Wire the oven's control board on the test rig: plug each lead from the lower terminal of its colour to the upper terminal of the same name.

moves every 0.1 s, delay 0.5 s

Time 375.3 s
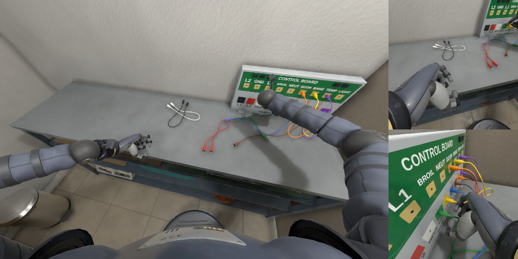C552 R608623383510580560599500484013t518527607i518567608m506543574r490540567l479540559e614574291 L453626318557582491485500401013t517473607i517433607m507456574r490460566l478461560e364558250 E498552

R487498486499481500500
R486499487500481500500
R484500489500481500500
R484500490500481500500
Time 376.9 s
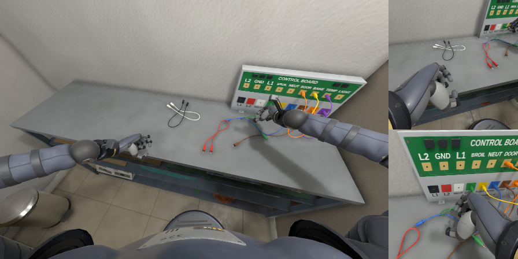C552 R580624367452581533557500582013t518527607i517567608m506543574r490540566l479540559e633564265 L453626318557582492485500401013t517473607i517433607m507456574r490460566l478461560e364558250 E498552

R489508513500483499500
R489510514500484499500e487511517
R487511515500486500500
R484516514500489501500
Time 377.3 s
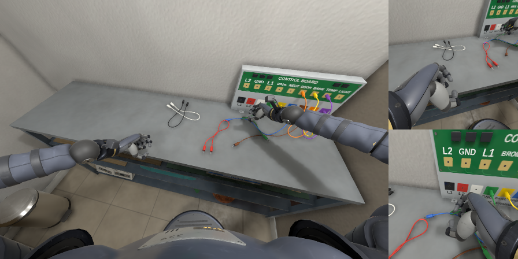C552 R573627371445582518531500595013t518527607i517567608m506543574r490540566l479540559e630563271 L453626318557582492485500401013t517473607i517433607m507456574r490460566l478461560e364558250 E498552

R485514511501494500500
R488513506
R493507502
R498503500500500500500
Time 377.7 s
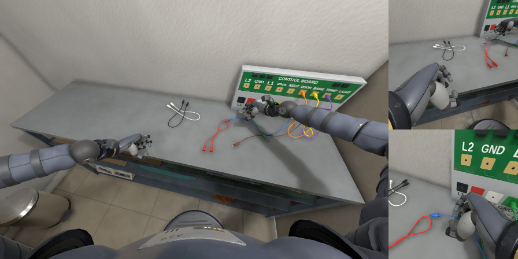C552 R569631377443582504508500600013t518527607i517567608m506543574r490540566l479540559e625564280 L453626318557582492485500401013t517473607i517433607m507456574r490460566l478461560e364558250 E498552

hold
hold
hold
R492507501500497500500
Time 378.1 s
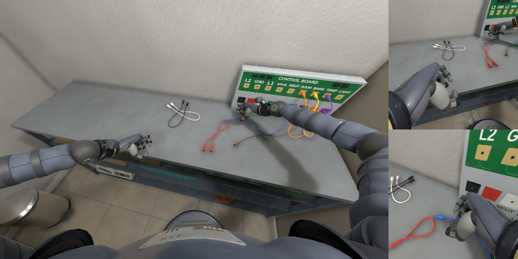C552 R563637380443582500500500600013t518527607i517567608m506543574r490540566l479540559e619571286 L453626318557582491485500401013t517473607i517433607m507456574r490460566l478461560e364558250 E498552

R485513501500494500500
R482516501500494500500
R483515501500496500500
R485513500
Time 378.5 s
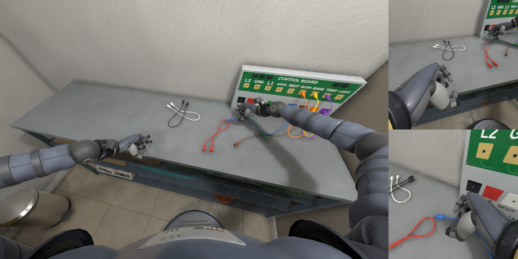C552 R562637380443582500500500600013t518527607i517567608m506543574r490540566l479540559e618572286 L452626318557582492485500401013t517473607i517433607m507456574r490460566l478461560e364558250 E498552

R489512499
R494510499
R496509499
R498505500
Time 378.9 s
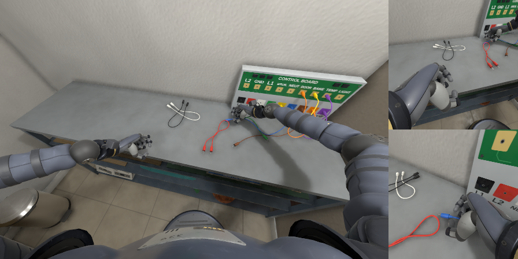C552 R557642381443582496493500600013t518527607i517567608m506543574r490540566l479540559e615576289 L453626318557582492485500401013t517473607i517433607m507456574r490460566l478461560e364558250 E498552

hold
hold
Rt500505500i500496500
Ri501495500
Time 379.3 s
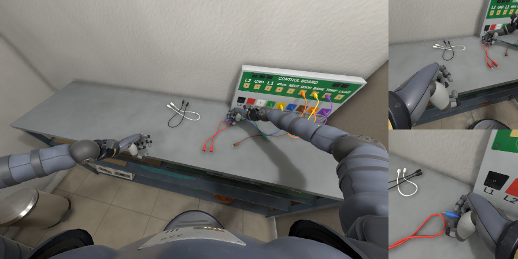C552 R553647381443582495492500600013t518527607i517567608m506543574r490540566l479540559e612579290 L453626318557582492485500401013t517473607i517433607m507456574r490460566l478461560e364558250 E498552

hold
Rt500502500i501495500
Ri500495500
Rt500502500i499500500
